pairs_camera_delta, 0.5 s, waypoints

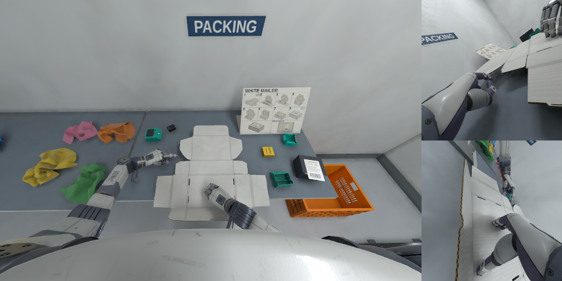R 28 291 709, 2 29 96, -85 -50 17, 96, tips 14 -13 123, 21 104 125, 4 106 125, -12 106 122, -28 104 102. L -250 122 842, 51 27 82, -72 66 22, 0, tips 33 -78 95, 28 -110 121, 5 -40 64, -10 -38 59, -22 -37 54. Base. Head 0 53. Camera 1556, 0 -60 -80

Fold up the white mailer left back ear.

R: position x=+1 y=+1 z=+3 rotation rx=+0.1 ry=-0.3 rz=+0.1 thumb thumb_x=+3 thumb_y=+3 thumb_z=+1 index index_x=+0 index_y=+2 index_z=+0 middle middle_x=+0 middle_y=+0 middle_z=+0 ring ring_x=+0 ring_y=+0 ring_z=+0 little little_x=+0 little_y=+0 little_z=+0 | L: position x=+74 y=-10 z=+30 rotation rx=+0.1 ry=+3.2 rz=+2.8 thumb thumb_x=+0 thumb_y=+0 thumb_z=+0 index index_x=+0 index_y=+0 index_z=+0 middle middle_x=+0 middle_y=+0 middle_z=+0 ring ring_x=+0 ring_y=+1 ring_z=+0 little little_x=+0 little_y=+0 little_z=+0 | base forward=+0 left=+0 turn_left=+0.0 | head pan=-0.2 tilt=+0.0
